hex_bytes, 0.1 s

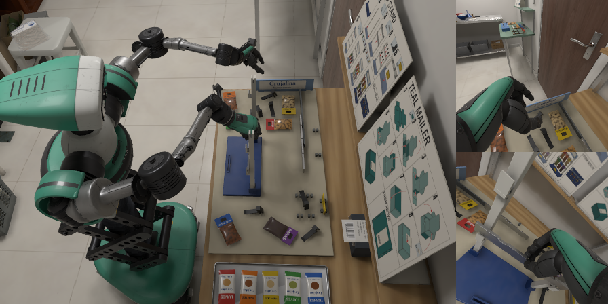R -4 1085 821, 8 100 -2, 100 -8 -1, 1, tips 16 37 125, 24 54 126, 9 53 126, -10 43 56, -22 42 51. L 51 1046 1132, 58 82 -4, -7 0 -100, 22, tips 15 -21 124, 15 -73 126, 6 -43 74, -10 -40 66, -21 -39 60. Base. Camera 2079, -6 82 57, 100 7 0

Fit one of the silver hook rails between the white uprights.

8037F9837842810800FFF80080080080380F802800800800800800800800800800800800800800800800C54800800800800800800800800800800800800800800800800800800
